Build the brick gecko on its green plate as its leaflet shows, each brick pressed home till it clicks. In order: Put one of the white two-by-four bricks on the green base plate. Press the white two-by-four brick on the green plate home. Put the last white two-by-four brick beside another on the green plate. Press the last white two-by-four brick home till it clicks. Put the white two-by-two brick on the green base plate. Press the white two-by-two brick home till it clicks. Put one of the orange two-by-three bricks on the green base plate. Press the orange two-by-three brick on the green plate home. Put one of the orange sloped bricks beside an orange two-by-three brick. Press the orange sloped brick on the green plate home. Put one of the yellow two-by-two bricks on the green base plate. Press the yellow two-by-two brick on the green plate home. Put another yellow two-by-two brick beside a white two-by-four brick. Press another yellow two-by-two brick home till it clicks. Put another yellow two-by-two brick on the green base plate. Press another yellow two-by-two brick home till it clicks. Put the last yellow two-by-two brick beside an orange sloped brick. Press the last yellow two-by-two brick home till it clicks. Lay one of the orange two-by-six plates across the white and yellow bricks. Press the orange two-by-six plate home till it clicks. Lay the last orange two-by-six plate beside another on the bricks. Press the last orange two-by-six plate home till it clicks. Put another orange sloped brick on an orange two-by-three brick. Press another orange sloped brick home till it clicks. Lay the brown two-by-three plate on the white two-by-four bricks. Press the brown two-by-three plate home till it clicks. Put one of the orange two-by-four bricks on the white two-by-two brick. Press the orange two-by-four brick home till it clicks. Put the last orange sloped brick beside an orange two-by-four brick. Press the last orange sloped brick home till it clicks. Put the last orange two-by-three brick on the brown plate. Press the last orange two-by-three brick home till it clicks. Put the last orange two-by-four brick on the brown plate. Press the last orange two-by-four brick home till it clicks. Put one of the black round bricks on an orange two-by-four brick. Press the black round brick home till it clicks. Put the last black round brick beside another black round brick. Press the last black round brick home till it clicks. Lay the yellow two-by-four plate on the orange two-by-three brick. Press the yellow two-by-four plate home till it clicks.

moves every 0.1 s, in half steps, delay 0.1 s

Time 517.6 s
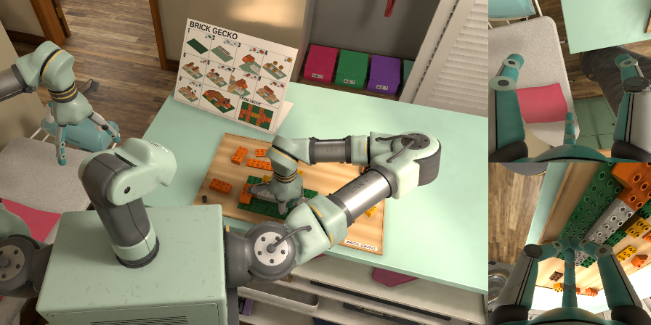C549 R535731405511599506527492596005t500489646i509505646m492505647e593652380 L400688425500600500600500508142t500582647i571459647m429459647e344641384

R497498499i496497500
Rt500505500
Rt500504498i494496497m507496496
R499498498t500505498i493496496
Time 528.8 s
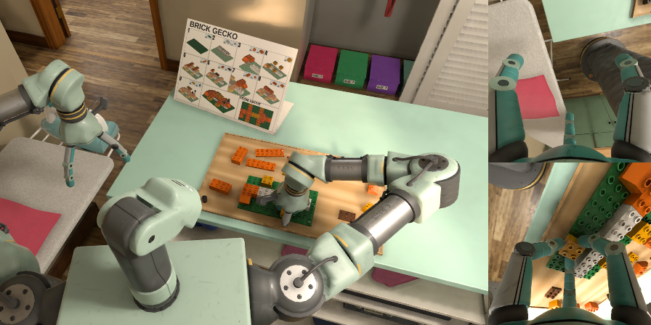C549 R536737403496599514523487596028t500482645i521511646m479512646e600655368 L410688409500600500600500508142t500582647i571459647m429459647e354641368

R495500506
R493500507495500496500
R495500506488500494500
R496500505483500490500
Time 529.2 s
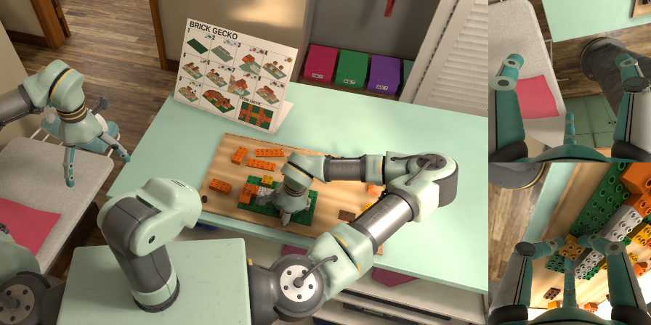C549 R536738404497599513523488597028t500482645i521511646m479512646e598655371 L410688409500600500600500508142t500582647i571459647m429459647e354641368

R497500502482500491500i484498494m516497494
R498498501485500493500t500501500i494499499m506499499
Rt500499500i501500500m500501500
Rt500498500i502501500m499501500
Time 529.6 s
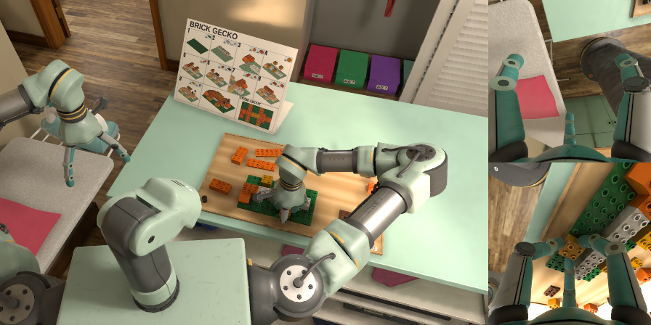C549 R536738404501600505523495597029t500481645i521511646m478512646e595654374 L410688409500600500600500508142t500582647i571459647m429459647e354641368

Rt500496500i503502500m498502500
Rt500495500i503503500m497503500
Rt500491501i505504500m494504500
Rt500492501m496503500
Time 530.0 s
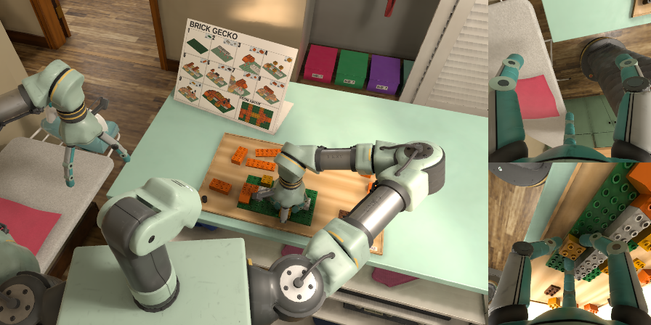C549 R536738404502600503523496597035t500478645i524513646m476513646e594653375 L410688409500600500600500508142t500582647i571459647m429459647e354641368

Rt500494501i502501500m498501500
Rt500497501
Ri500500501
R499490498t500499500
R499480498
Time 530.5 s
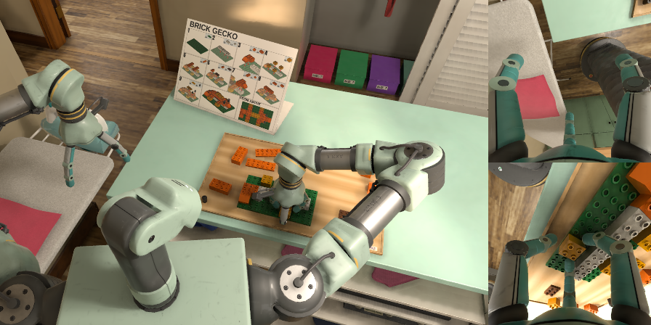C549 R536738404502600503522496597047t500469647i527515646m472516646e594653375 L410688409500600500600500508142t500582647i571459647m429459647e354641368

R504468502497500502500
R507460507493500505500t500504500i496498500m503499501
R507466507i495497499
R505476504t500504500m504498500
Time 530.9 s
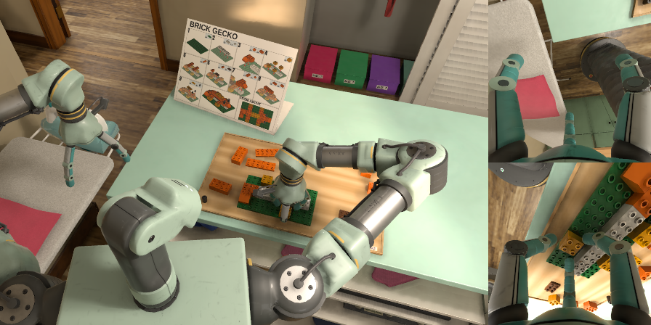C549 R536735405501600502522498597046t500469646i527515647m473515646e595652374 L410688409500600500600500508142t500582647i571459647m429459647e354641368

Rt500505500i495497500m505497500
Rm505497500
Rt500504500i496498500m504497500
Rt500504500i495498500m505497500
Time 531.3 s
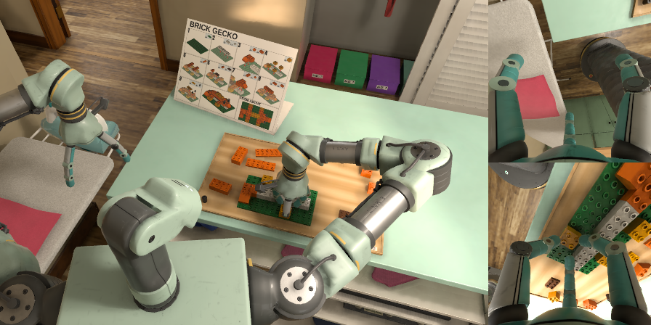C549 R537732405500600500523500597034t500476646i521512647m478513647e595651373 L410688409500600500600500508142t500582647i571459647m429459647e354641368

Rt500504500i495498500m505497500
Rt500504500i496498500m505497500
Rt500504500i496497500m505497500
Rt500504500i496497500m505497500
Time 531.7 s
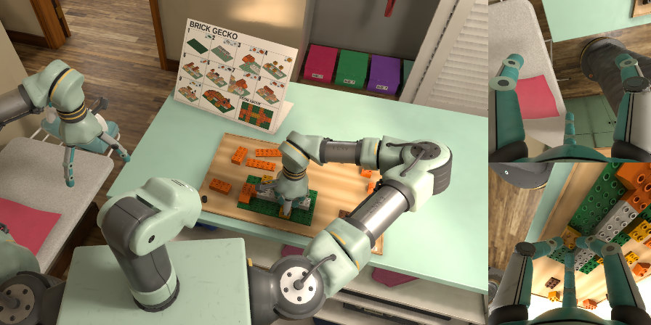C549 R537732405500600500523500597023t500480646i516510647m483510647e595651373 L410688409500600500600500508142t500582647i571459647m429459647e354641368

Rt500504500i496497500m505497500
Rt500504500i495497500m505497500
Rt500504500i495497500m505497500
Rt500504500i495497500m505497500
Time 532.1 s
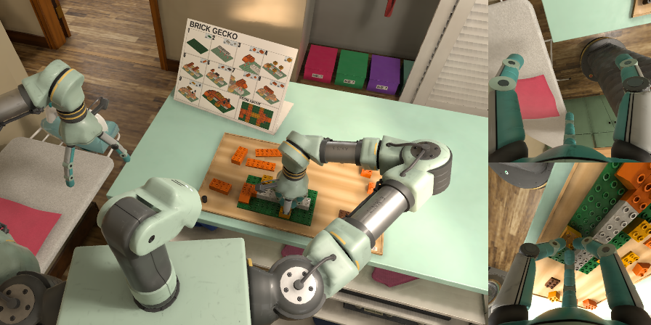C549 R537732405500600500523500597011t500486646i511506647m489506647e595651373 L410688409500600500600500508142t500582647i571459647m429459647e354641368

Rt500505500i495497499m505497499
Rt500505500i495497499m505497499
R498502501t500505500i496498500
R497506502t500505500i496498500
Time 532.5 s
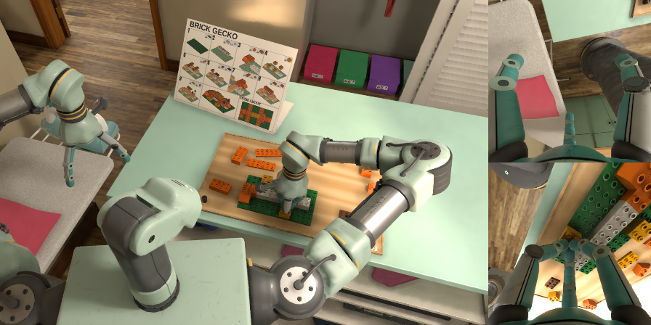C549 R537732405500600500523500597001t500491647i507504647m493503647e595651373 L410688409500600500600500508142t500582647i571459647m429459647e354641368

R497514502t500502499i497499498
R497520499t500505497i493497496m507496496
R499522498t500507497i491495495m510494495
R501524497t500516491i480488486m521488486
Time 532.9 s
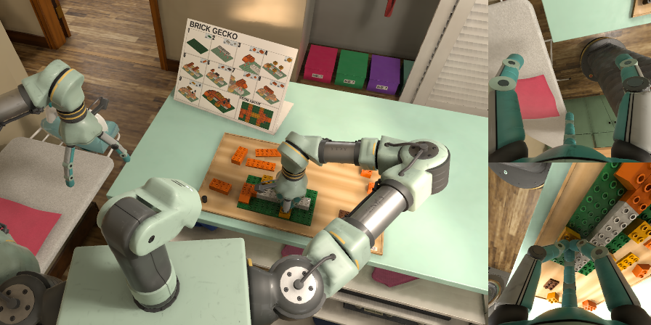C549 R536734406500600501523499597000t500492647i506504647m494503647e595652374 L410688409500600500600500508142t500582647i571459647m429459647e354641368

R501520497t500524485i470483475m530483475
Rt500525483i469482472m532482472
hold
hold
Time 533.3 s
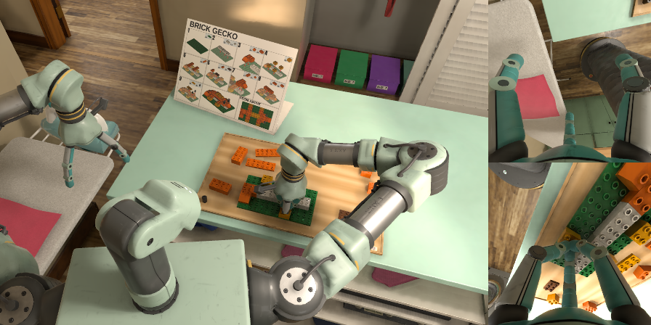C549 R536734406500600501523499597000t500494645i505503647m495503646e595652374 L410688408500600500600500508142t500582647i571459647m429459647e354641368

R502504499
R502492499
R503478501
R509466499500504500500
R533466499500514500500
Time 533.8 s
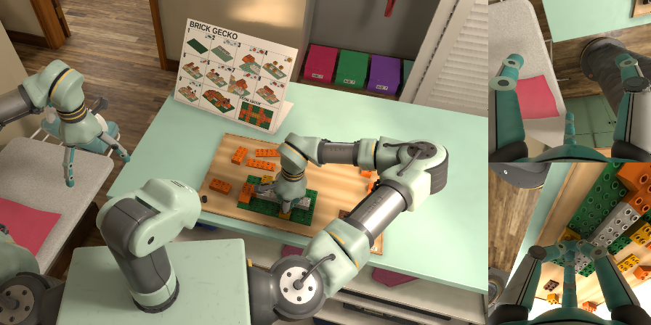C549 R536734406500600500522500597000t500494646i505503647m495503646e595651374 L410688409500600500600500508142t500582647i571459647m429459647e354641368

R566476500500528500500t500523484i470483473m530482473
R610488504500546500500t500513490i480489483m520489483
R647494508500562500500t500492498i503502496m497502496
R672498509500572500500t500478501i520512500m480512500
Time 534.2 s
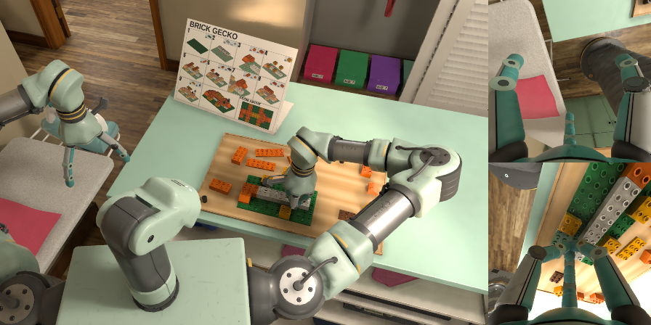C549 R544730407500600500534500594000t500494646i505503647m495503646e600651368 L409688409500600500600500508142t500582647i571459647m429459647e354641368

R682500510500576500500i521513501m478513501
R685504507500578500500t500482502
R681506508499578498500
R668508507499572498500i504502500
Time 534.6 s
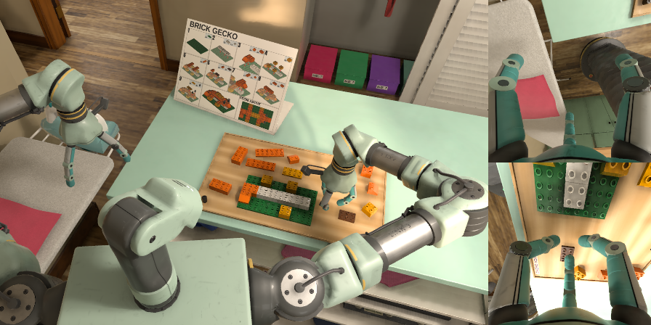C549 R572730409499600500567501574039t500472647i523513646m476513646e610655351 L410688409500600500600500508142t500582647i571459647m429459647e354641368

R648506507501564497500
R604504503501546497500
R563500500
R529498499
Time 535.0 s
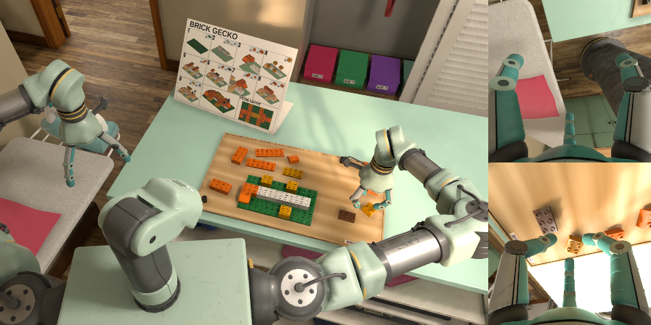C549 R596732411499600500589501545046t500469646i527515646m473515646e613659343 L410688409500600500600500508142t500582647i571459647m429459647e354641368

hold
R502496499502502499500
hold
hold
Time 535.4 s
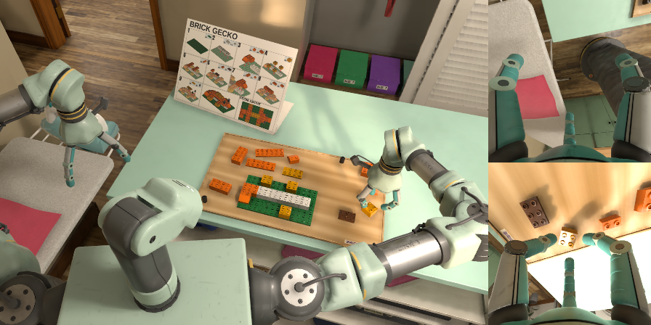C549 R600732411500600500591500541047t500469646i527515646m473515646e613659342 L410688409500600500600500508142t500582647i571459647m429459647e354641368

R498496497500500500500
R498498497
R498506497
R498516497
R498532497
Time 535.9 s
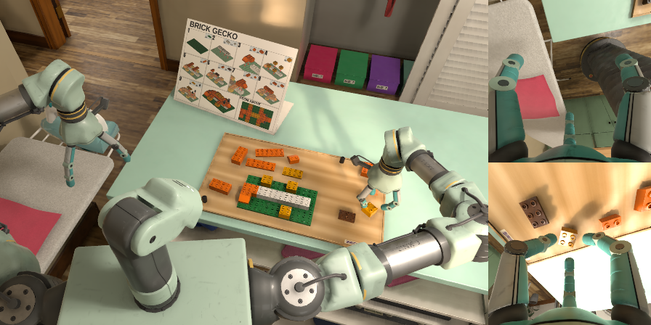C549 R600732411500600500591500540047t500469646i527515646m473515646e613659343 L410688409500600500600500508142t500582647i571459647m429459647e354641368

R498542497t500504500i497498500m503498500
R498538497i496498500m504498500
R498526497t500504500
Rt500504500i496498500m504498500
